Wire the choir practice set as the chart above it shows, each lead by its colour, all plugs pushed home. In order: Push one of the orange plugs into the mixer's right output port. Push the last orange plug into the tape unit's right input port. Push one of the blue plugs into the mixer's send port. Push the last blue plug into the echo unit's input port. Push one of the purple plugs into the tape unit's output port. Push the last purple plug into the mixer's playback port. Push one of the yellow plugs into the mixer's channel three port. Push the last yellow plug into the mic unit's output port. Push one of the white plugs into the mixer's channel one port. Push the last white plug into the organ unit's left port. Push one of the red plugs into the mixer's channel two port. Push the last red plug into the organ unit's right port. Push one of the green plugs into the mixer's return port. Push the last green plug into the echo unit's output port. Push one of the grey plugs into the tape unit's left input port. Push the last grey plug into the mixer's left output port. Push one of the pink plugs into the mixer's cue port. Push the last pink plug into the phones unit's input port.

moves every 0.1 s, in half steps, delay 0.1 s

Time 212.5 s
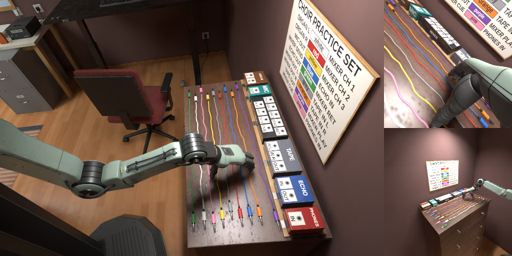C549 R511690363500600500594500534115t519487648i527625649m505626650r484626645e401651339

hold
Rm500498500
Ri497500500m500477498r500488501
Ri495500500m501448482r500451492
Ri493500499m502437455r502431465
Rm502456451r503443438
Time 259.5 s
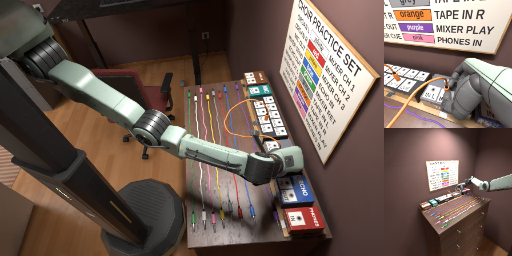C549 R557681368498582558600501503006t522538629i524573631m508554577r487551568e452633370

R500480478i500501500m500500507r500499507
R501466469i500499500m500500505r500499505
R501454464m500500504r500500503
R500444470
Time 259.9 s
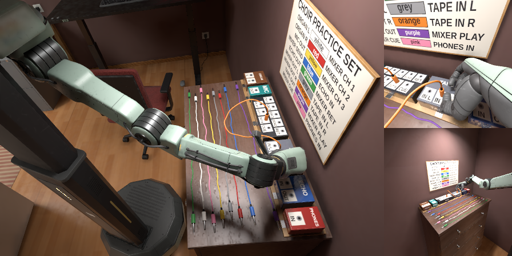C549 R557677364498582558600501503010t522536629i523577631m508552587r487549578e453628367

R497438489497496501500r500500501
R492432520495490504500
R486430553495486506500
R481444580494484508500
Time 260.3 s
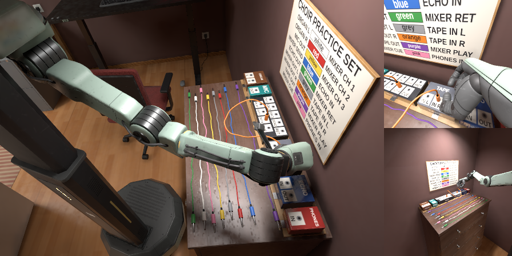C549 R556663361495583556600502506009t522536629i523577631m508552589r487548580e454624365

R479464597493482510500
R479478606492482511500
R479486609490484511500
R478492611491486509500
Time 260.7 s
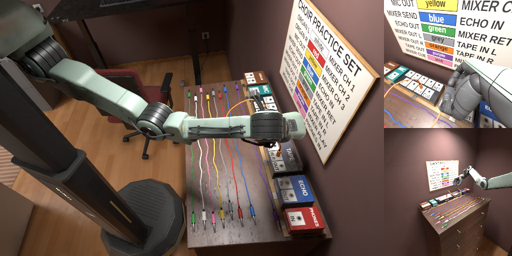C549 R551654381484585549598509518009t522536629i523577631m508552589r487548580e456630375

R476496611491488509500
R475502609490492506500
R475504609488494505500
R473508608489496503500
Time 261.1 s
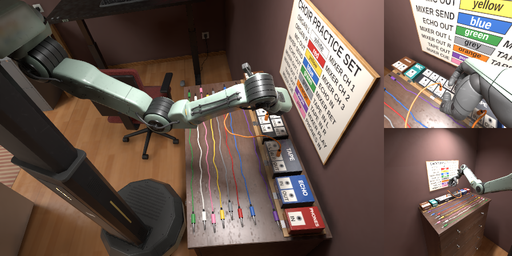C549 R546653404476588540596515524009t522536629i523577631m508552589r487548580e457637389

R471510607488498501500
R469516603488498501500
R467518602489500499500
R463524600490502497500
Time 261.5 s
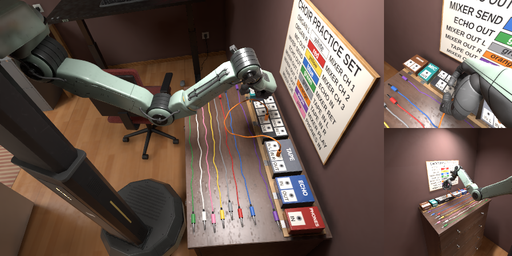C549 R539655427474591531595519524009t522536629i523577631m508552589r487548580e454646404

R463532598491504495500
R463542593493506496500
R461548588495508497500
R462556582496510495500
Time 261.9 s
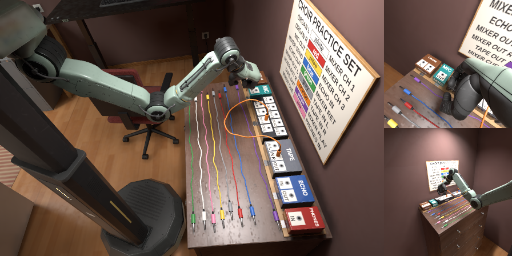C549 R531663449478594526597517519009t522536629i523577631m508552589r487548580e446655418

R463564575497512496500
R464574569499512497500
R469580559499510497500
R480574539499508497500
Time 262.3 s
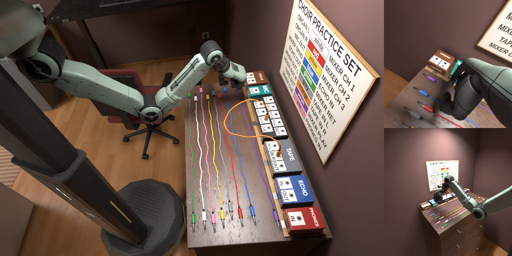C549 R523677466483595525598515510009t522536629i523577631m508552589r487548580e433666427

R490562520
R495536506500502500500
hold
hold
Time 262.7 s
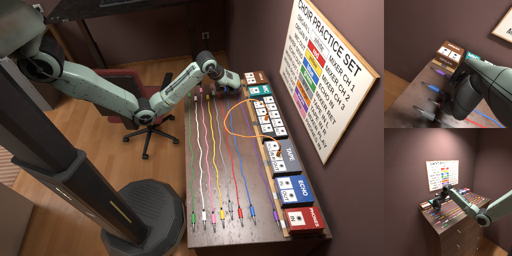C549 R520690471485596525599514506009t522536629i523577631m508552589r487548580e426671428

hold
R499506515t500501500i500498500
R499512529500502500500t500500499i500499500
R497520532t500504498i501496498m500500499r500500499
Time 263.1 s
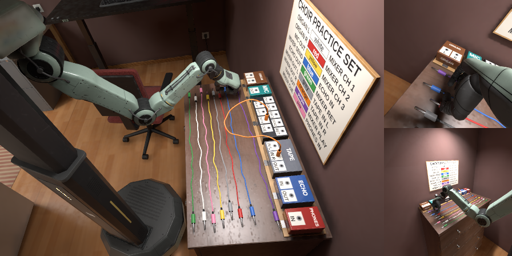C549 R520691474485596525599514506009t522536629i523576631m508552589r487548580e425671429

R498524526501502498500t500501500i500499500m500501500r500501500
R499524515t500499501r500500501
R500522504t501504499i501495499m500500498r500500498
R500516500t500500501i500499500m500500501r500499500
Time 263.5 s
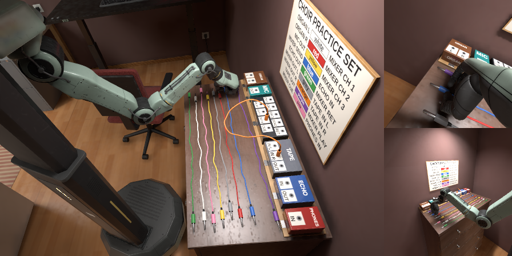C549 R520696478486596525599514505007t522537628i524574630m508553589r487549580e424672431

R500512500t500501500i500499500m500500501
R500506500t499499501i499502501r500500501
hold
hold
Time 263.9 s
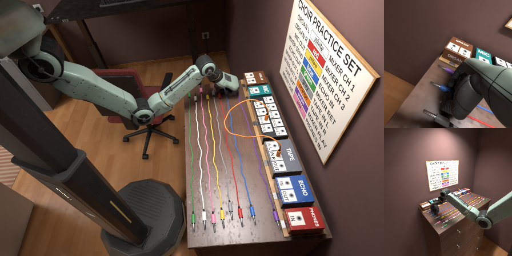C549 R520698478486596526599513505005t522539629i524573630m508553590r487548580e423672430

hold
hold
Rt500504500i500497500
Rt500506500i500495500
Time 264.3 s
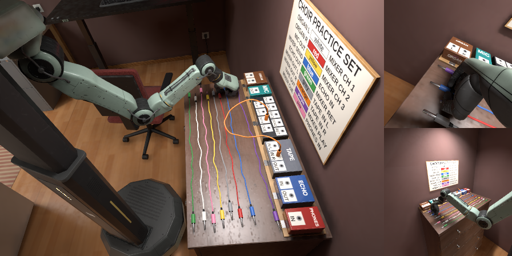C549 R520698478486596526599513505005t522539629i524573630m508553590r487548580e423672430

hold
Rt500499500i500499500
Rt501506496i501493496m500500498r500500498
Rt502514492i503486492m500499496r500500496
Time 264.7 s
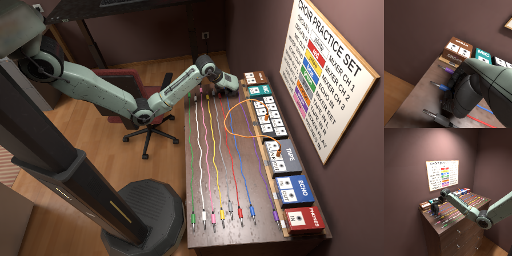C549 R520698478486596526599513505001t522542629i524570631m508553590r487548580e423672430

Rt503520489i504482489
Rt503519490m500500496r500500496
Rt503520489i504481488m500500496r500500497
Rt502519489m500500496r500500497
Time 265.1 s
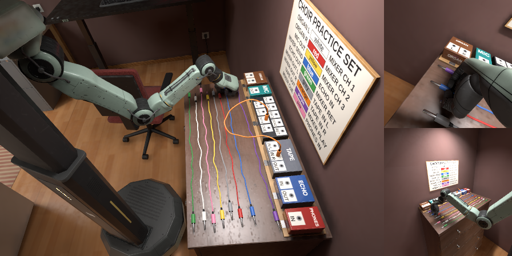C549 R520698478486596526599513505000t523544628i524569630m508552584r487548574e423672430

Rm500500496r500501497
Rm500500496r500501497
hold
R500494500m500501497r500501497
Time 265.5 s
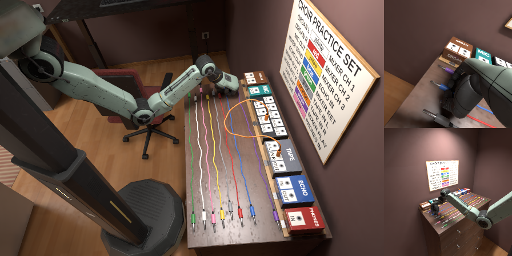C549 R520698478486596526599513505000t523544628i524569630m508552579r487549571e423672430

R500486500
R500476509
R499466524m500501499r500502499
R499460536
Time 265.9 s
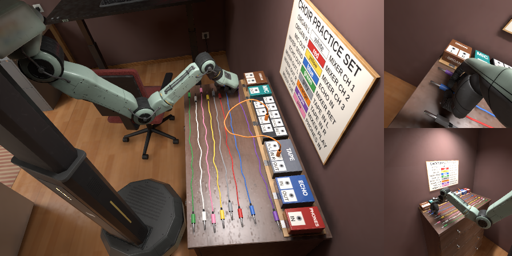C549 R520695480486596526599513505000t523544628i524569630m508553577r487550568e424672431

R498460539
R499454529497500501500
R504444509496498498500
R511432488492496494500
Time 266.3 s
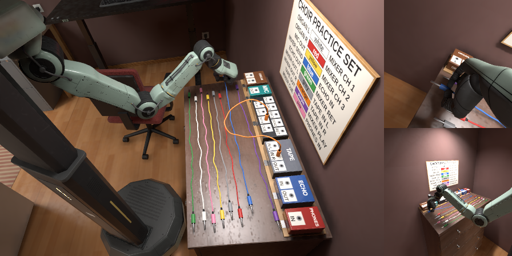C549 R519685486486596524599513504000t523544628i524569630m508554576r487552567e427668436

R521424468481494488500
R531426458475492483500
R536442453472492481500
R538456450469490482500
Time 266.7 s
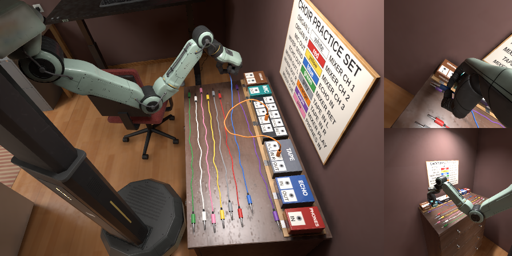C549 R525669478496599510600503508000t523544628i524569630m508554576r487552567e433663438

R539462451467490481500
R539464446468492479500
R539464443470492480500
R541462443469492482500
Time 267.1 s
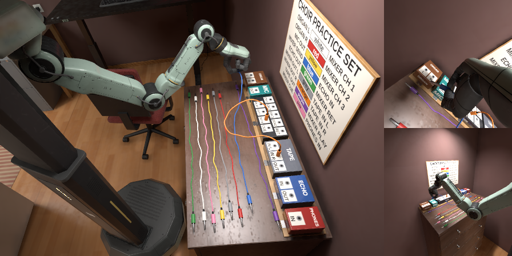C549 R535661466511598487598491516000t523544628i524569630m508554576r487552567e437660439

R542462441467492481500
R541462438467492481500
R540460435467494481500
R540458433467494481500
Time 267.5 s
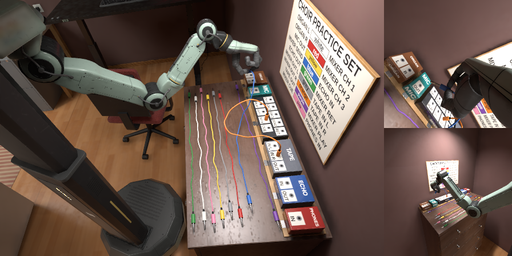C549 R545651451526590465595482525000t523544628i524569630m508554576r487552567e439658437

R538458432466494482500
R536462431468494483500
R535468433468494483500
R532476435465494484500
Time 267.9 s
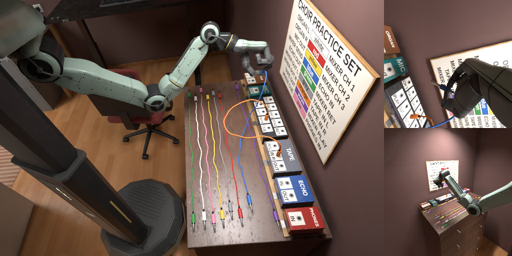C549 R554642435539574446591478534000t523544628i524569630m508554576r487552567e441657433

R531486437464494486500
R528502442465492489500
R524518445464490490500
R521534450463490492500
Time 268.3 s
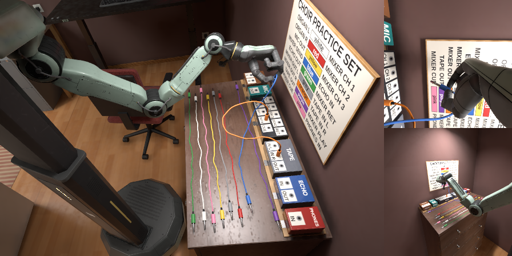C549 R562640421548554431587480545000t523544628i524569630m508554576r487552567e440660428

R521548455464490495500
R519564460465488498500
R517582464466490500500
R512586472471492499500
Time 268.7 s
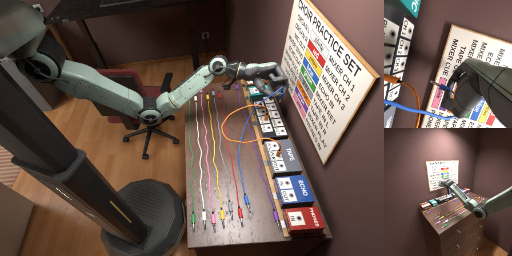C549 R567651410555532423582492556000t523544628i524569630m508554576r487552567e434665423

R507576483482494500500
R501554494493496501500
R500524500498498499500
hold
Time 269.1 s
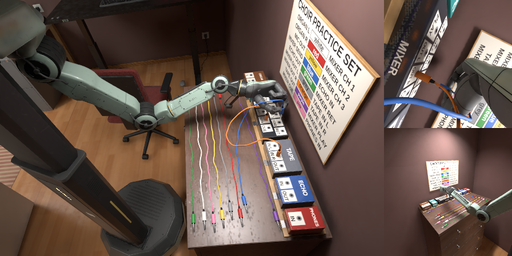C549 R568665407558523422580498559000t523544628i524569630m508554576r487552567e429670420

hold
hold
hold
hold
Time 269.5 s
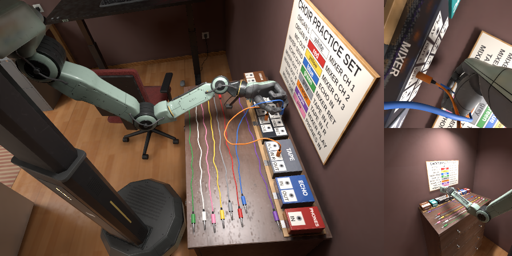C549 R568665407558523422580498560000t523544628i524569630m508554576r487552567e429670420

hold
hold
R500504500
R500510500
R500516500499500502500
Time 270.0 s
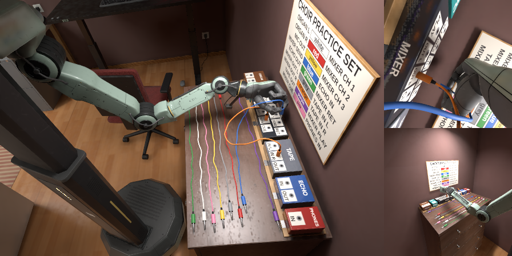C549 R568665407558523422580498560000t523544628i524569630m508554576r487552567e429670420

R503518499
R503516499
R500514500
R500514500
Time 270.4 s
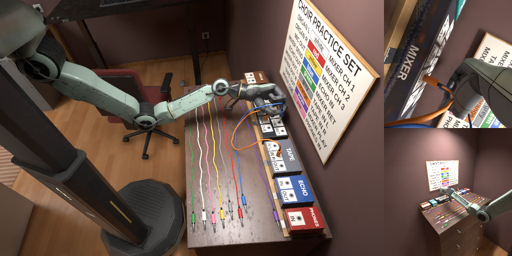C549 R569668407558523422580499560000t523544628i524569630m508554576r487552567e429670420

R502512501
R500510500
R500510500
hold
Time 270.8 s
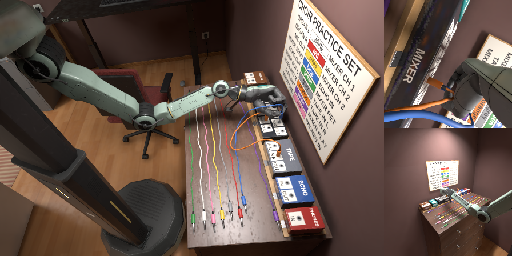C549 R568671407558523422580499560000t522544628i524569630m508554576r487552567e428670420

hold
hold
hold
R501506498
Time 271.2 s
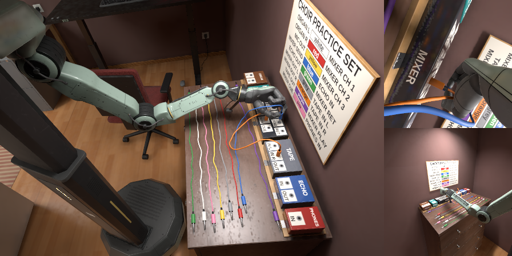C549 R568672407558523422580499560000t522544628i524569630m508554576r487552567e428671420

R501510498
R500512500
R500512500
R500512500
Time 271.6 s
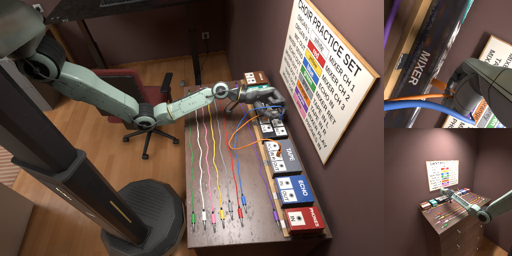C549 R568673407558523422580499560000t522544628i524569630m508554576r487552567e428671420

R503514499
R503518499
R501520498
R500518500
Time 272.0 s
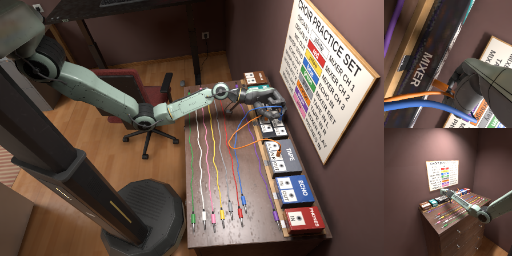C549 R568674407558523422580499560000t522544628i524569631m508554576r487552567e428671420

R500518500
R500524500
R500528500
R500530500
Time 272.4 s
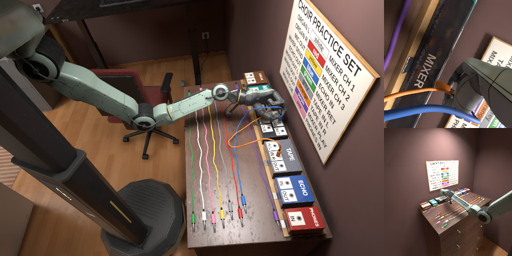C549 R568675407559523422580498560000t521544628i524570631m508554576r487552567e428671420

R500532500
R500534500
R500536500
R500538500
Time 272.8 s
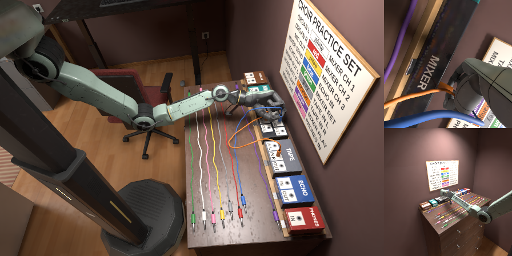C549 R568676407559523422580498560000t518544627i524570631m508554576r487552567e427671420

R500538500
hold
hold
hold
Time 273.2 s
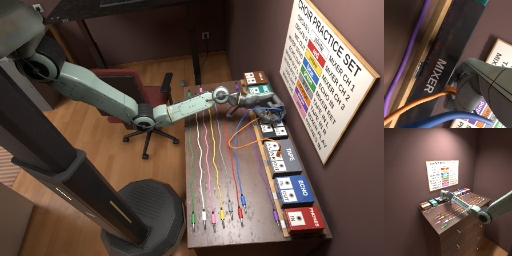C549 R569679407559523422580498560000t518544627i524570631m508554576r487552567e427671420

R500514500t507519490i504480488
R500508500t506513493i503486491m500499503r500499503
R500504500t505501499i501498497m500500507r500497507
R500502500t504493501i499506499m500497510r500499508
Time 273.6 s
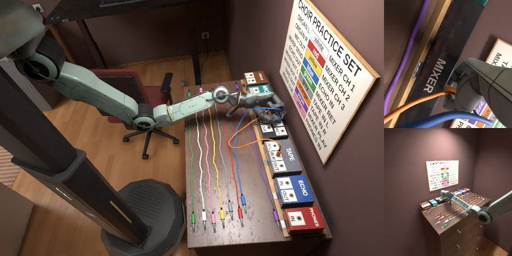C549 R569679407559523422580498560000t518544628i525569631m508554577r487552568e427671420

R500500500t504492502i499508500m500499509r500499507
R500498500t502492502i499508501m499500506r500499506
R498494504t501494501i500503501
R495490506
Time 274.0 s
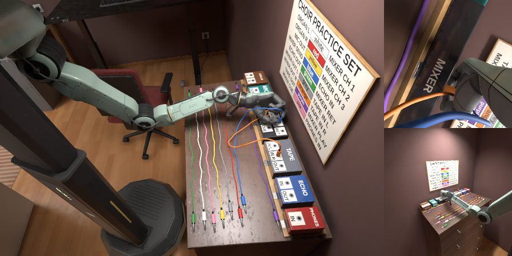C549 R569679407558523422580499560009t523536629i524577630m508552588r487549578e427671420

R492486511i500499500m500500501
R486478518t499500500
R481466524t499502499
R479454527t499503499
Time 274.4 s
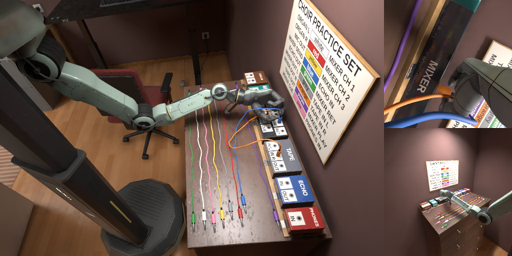C549 R567676410558523422580499560013t523533629i524577631m508552590r487549580e426672421

R479446523
R478440511500502500500
R468432488501508498500t500501500
R456428463505512496500
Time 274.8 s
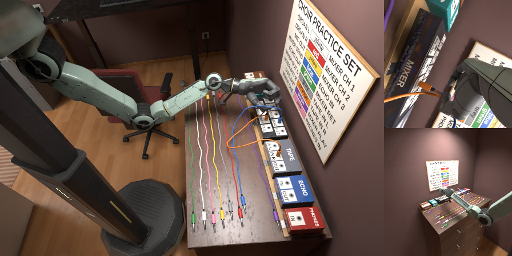C549 R562664414558523422580499560010t522536629i524577631m508552590r487549580e425673423

R451440438505514494500
R449460420507518495500
R453478408510520498500
R455490404512520499500
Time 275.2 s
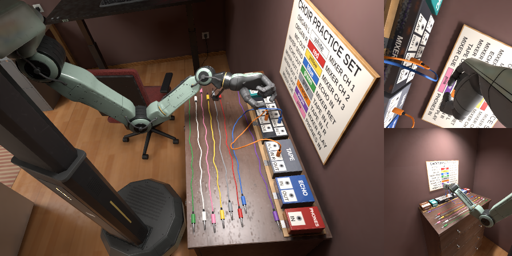C549 R551651402551525418586493551009t522536629i524577631m508552590r487549580e421675420

R456500403512520499500
R456506403513518500500
R456508403515518501500
R456510403515518501500
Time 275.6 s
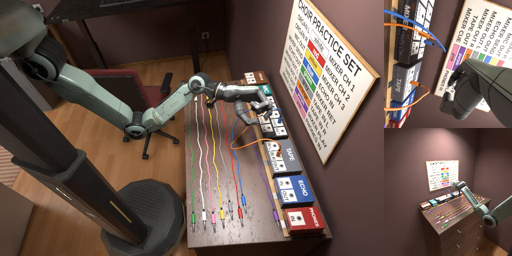C549 R541651381540533414592489538009t522536629i524577631m508552590r487549580e418677413

R457514405513518500500
R456518407513518500500
R455524409514518503500
R459532411512518506500
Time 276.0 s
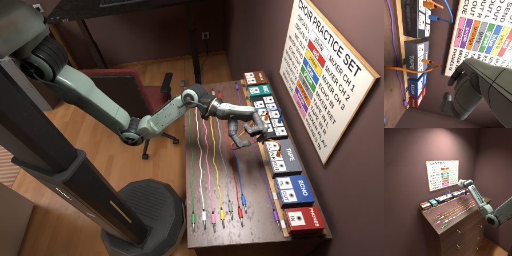C549 R531654359528543414596486525009t522536629i524577631m508552590r487549580e415678407

R467548417511516510500
R474564425511514513500
R480580438509512514500
R489586452506510514500
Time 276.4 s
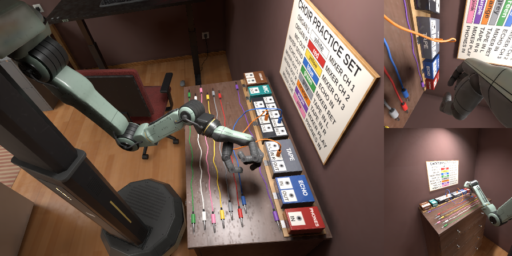C549 R522665340515553416599491512009t522536629i524577631m508552590r487549580e413679401

R494580472503506511500
R498562487
R497536496
R500510500500500500500
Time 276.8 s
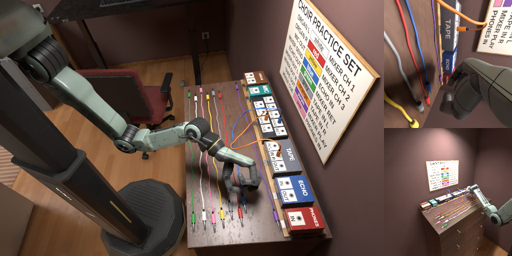C549 R521683333507556417600498507009t522536629i524577631m508552590r487549580e410680399

hold
hold
R500514500500496500500i500498500
R500528500500492500500t500499500i500499500
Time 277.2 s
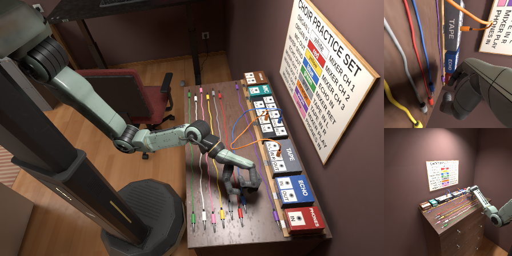C549 R521684333507556417600498507009t522536629i524577631m508552590r487549580e410680399

R498534499500490500500t500504498i500495498m500500498r500500498
R498532499500492500500t500501500i500498500m501500500r500499500
R499530502i500499500m500500501
R502526501t501505498i501495498m500500499r500500499
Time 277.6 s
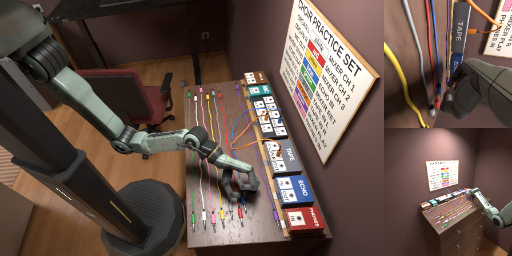C549 R521691333511556418599498513006t522538628i524574630m508552589r487548579e407681399

R506516501t500499500i500499500m499500500r500501500
R508508502t500499500i500499500
R510504503t499499502i499502502m500500501r500500501
R508506502
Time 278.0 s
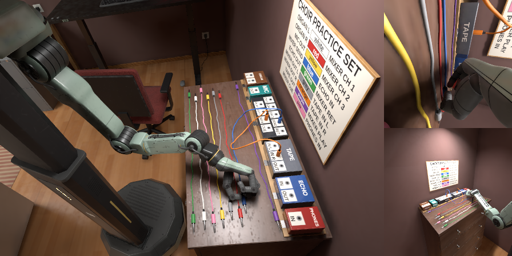C549 R522695333512556418599498513004t522539628i524572630m507552589r487549579e406681400

R504508500i500501500
R502506501
R500502500t501500500
hold
